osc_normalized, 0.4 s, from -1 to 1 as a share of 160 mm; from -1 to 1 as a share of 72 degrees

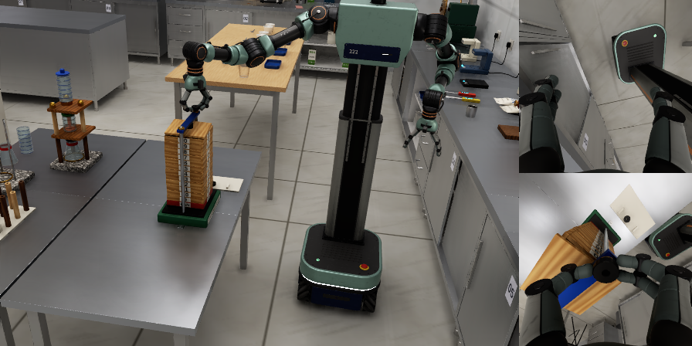R 482 -657 401, 0 0 -100, -79 62 0, 28, tips 0 -23 130, 12 22 130, -12 22 130. L 124 280 207, 0 0 -100, -27 -96 0, 126, tips 0 75 145, 12 -74 147, -12 -74 147. Base. Camera 2270 -64 1085, -88 -16 -45, -20 98 4

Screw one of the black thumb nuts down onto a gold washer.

[0.000, 0.001, 0.000, -0.005, -0.001, -0.033, 0.60, 0.000, -0.027, 0.000, 0.000, -0.001, 0.001, 0.000, -0.041, 0.000, 0.000, 0.000, 0.000, 0.000, 0.000, 0.000, -1.00, 0.000, 0.000, 0.000, 0.000, 0.000, 0.000, 0.000, 0.000, 0.000, 0.000, 0.000, 0.000]
